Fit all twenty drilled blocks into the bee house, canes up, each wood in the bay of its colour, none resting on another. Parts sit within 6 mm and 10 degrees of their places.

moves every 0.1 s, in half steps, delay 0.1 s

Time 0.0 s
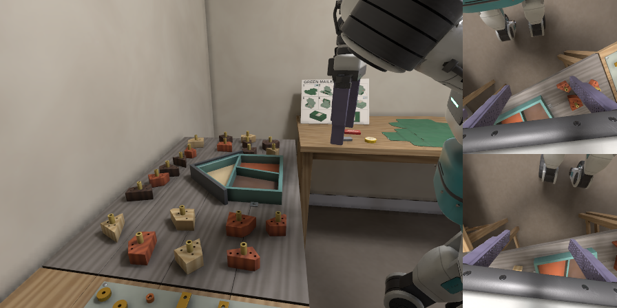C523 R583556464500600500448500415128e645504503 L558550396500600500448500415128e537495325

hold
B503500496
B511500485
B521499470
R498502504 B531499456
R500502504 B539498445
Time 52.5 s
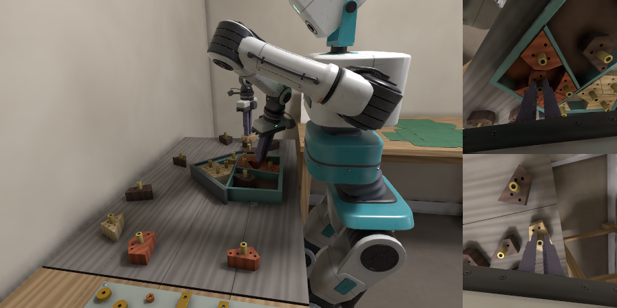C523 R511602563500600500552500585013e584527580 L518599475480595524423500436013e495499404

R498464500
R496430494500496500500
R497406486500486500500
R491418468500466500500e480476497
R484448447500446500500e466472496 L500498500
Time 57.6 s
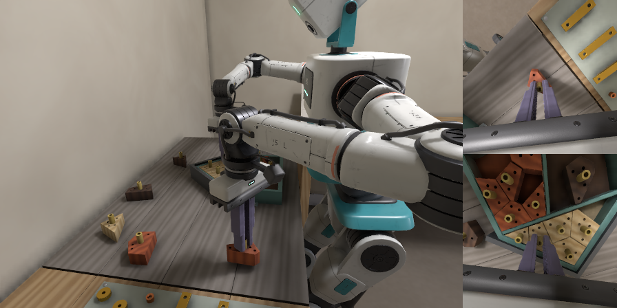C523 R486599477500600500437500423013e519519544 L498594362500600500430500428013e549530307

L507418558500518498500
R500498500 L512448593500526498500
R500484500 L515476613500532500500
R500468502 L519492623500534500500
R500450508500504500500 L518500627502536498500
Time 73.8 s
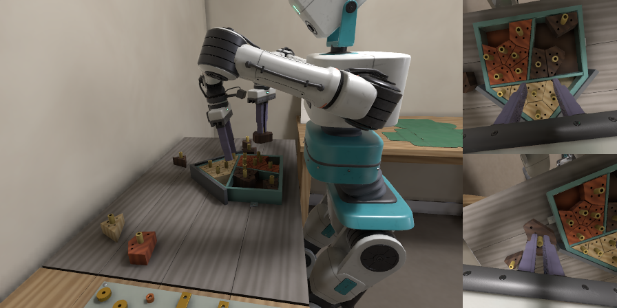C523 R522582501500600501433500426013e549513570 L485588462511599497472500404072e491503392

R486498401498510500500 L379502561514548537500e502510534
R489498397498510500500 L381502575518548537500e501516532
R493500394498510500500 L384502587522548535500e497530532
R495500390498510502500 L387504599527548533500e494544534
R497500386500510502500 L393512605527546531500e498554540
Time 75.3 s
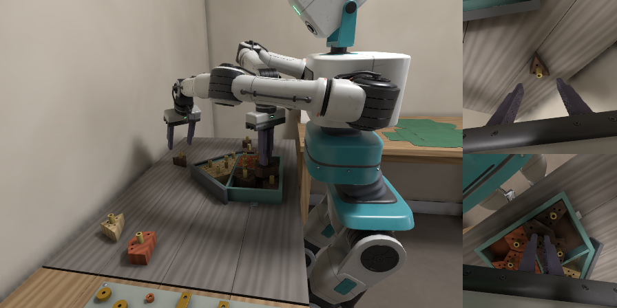C523 R520590447500600500421500438013e511507520 L438591500475590536417500444072e492521411

hold
R498502500 L498512502
R498504500 L498524502
R500508500 L500536502
R500512500 L500542502500500500460
R500518500 L500538500500500500460
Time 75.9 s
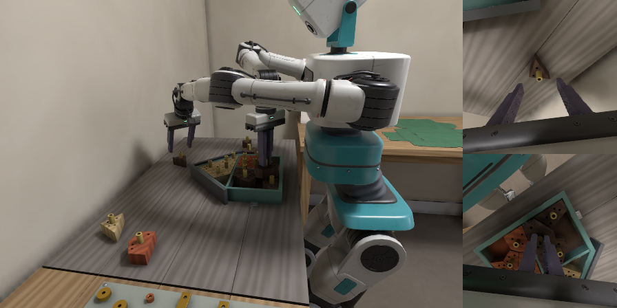C523 R519591447500600500421500438013e510508520 L438597501476590536417500444072e492526412

R500522500 L500528500500500500460
R500528500 L500514500
R500530500
R502524500 L500500500500500500460
R500516500 L500500500500500500469
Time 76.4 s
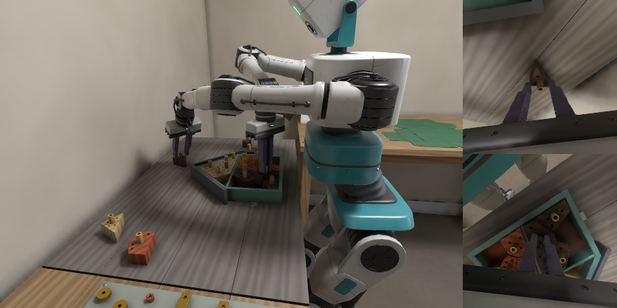C523 R519598447500600500421500438013e509512519 L438602501476590536417500444022e492528412

R500508498 L500500500
hold
hold
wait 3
L500498498
hold
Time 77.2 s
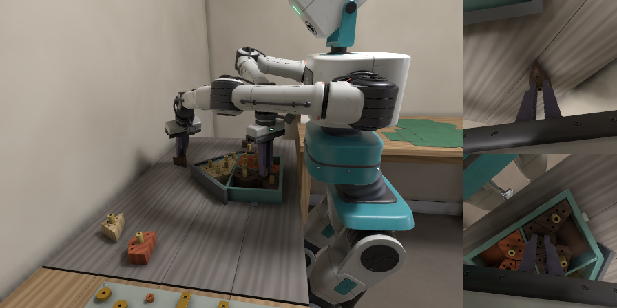C523 R520600447500600500421500438013e509513519 L438602501476590536417500444012e492528412

hold
hold
R500500502500498500510 L500486500
L500464500
R500500500500500500500 L504430496500502500500e498454490
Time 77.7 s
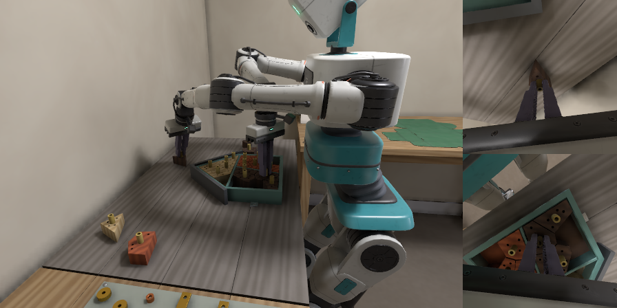C523 R519600447500600500422500438013e509513519 L438598500475590536417500444013e491526411

L511404488500506500500e497436478
L527414471498516500500e490448452
R500498500 L544446456500528500500e483464427
R500486500 L553476444500532498500
R500468500 L559494441500534498500
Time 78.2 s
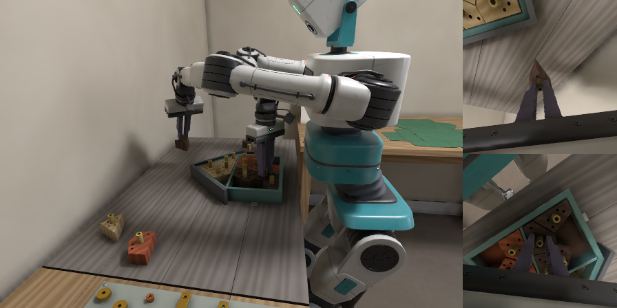C523 R520599447500600500422500438023e509512519 L446580491482590540409499459013e489513396

R500450508 L561500441500536498500
R497442524500500500540 L561502439500538498500
R493462556500502500540e525476561 L561502439498538498500e503502422
R490486588500502500540e536490590 L561502439498536500500e507502430
R489498610500502498540e549504610 L561502439498536500500e509506434
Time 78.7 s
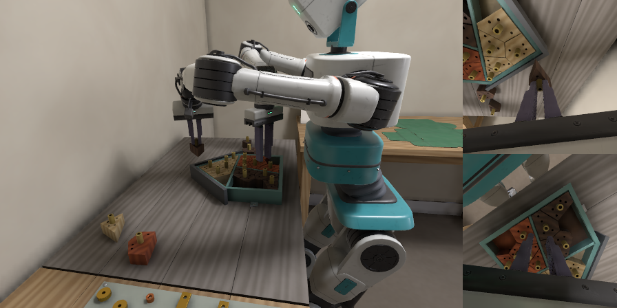C523 R518588458499600499421499438050e515506533 L463580475496590544400499492013e488514374

R487500618502504498522 L561504439500536498500e509514436
R487500620 L561504437500536498500e513512437
R487500622502502500500 L561502437498536498500
R487500622 L561500439498536498500
R487502622502502500500 L561502437498538498500
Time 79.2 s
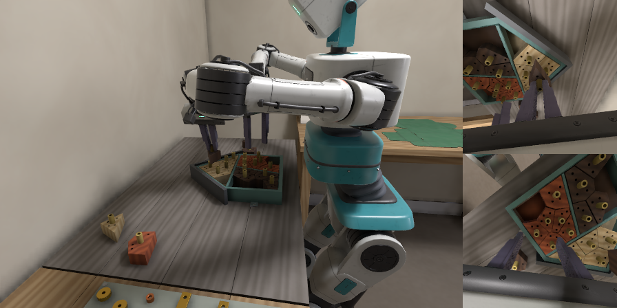C523 R515588491500600499420499440072e538512563 L479580458511590542403499526013e492517357

R487502620502504500500 L561502435500538498500
R487502622e600522555 L559502437500536498500e524508449
R487504622504502500500 L550508446500530500500
R485506621502504500500 L540516458498524500500
R487514618 L525528473498516498500
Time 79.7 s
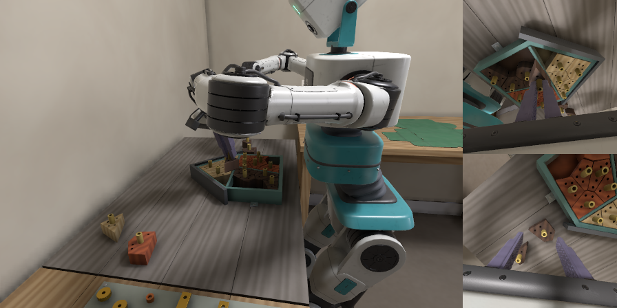C523 R512589524500600499418499443072e565520577 L493582442523590537415499553013e497520344

R487520608 L511536488
R491516576504502500500 L502532498
R494510542 L500520500
R497504518 L500508500
hold
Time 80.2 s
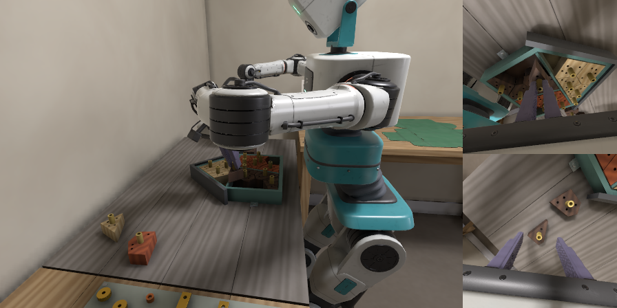C523 R510592541500600500417500444072e575524579 L495588441525590536417500556013e497523344

hold
hold
hold
hold
R498498500
hold
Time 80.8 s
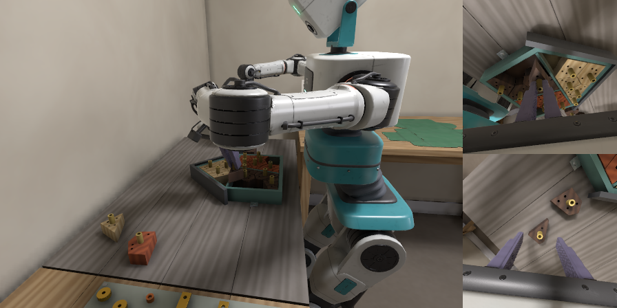C523 R510592541500600500417500444072e574524579 L495588441525590536417500556013e497523344

R498500500
hold
hold
R500510500 L500502500
R500524500 L498506500
R500536500 L500510500
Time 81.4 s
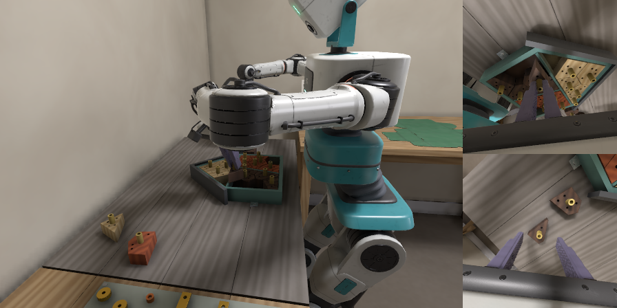C523 R509594541500600500417500444072e574524579 L495588441524590536417500556013e497523344

R500542500500500500460 L500512502
R500536500500500500460 L500518502
R500526500500500500460 L500524500
L500528500e498508504
R500504500 L500530502e498508502
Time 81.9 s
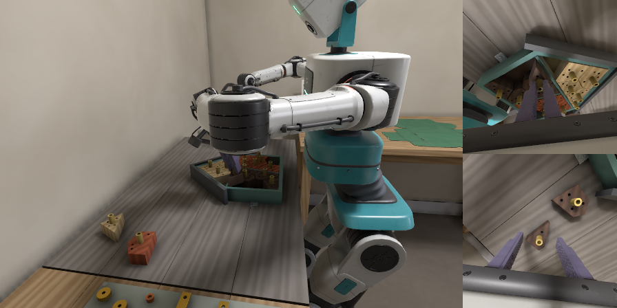C523 R509602541500600500417500444067e573526579 L495594441525590536417500556013e497526344

R500500500500500500460 L500526502e498504504
R500500500500500500466e500496500 L498518500e500506502
L498508500
hold
hold
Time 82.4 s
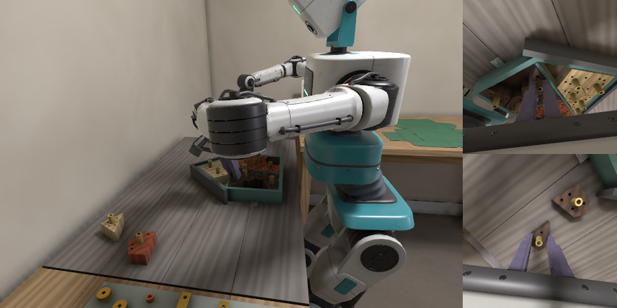C523 R509602541500600500417500444014e573525579 L495598441524590536417500556013e496527345

hold
hold
hold
R500486500 L500500500500500500511
R500464498
R498428490500504500500
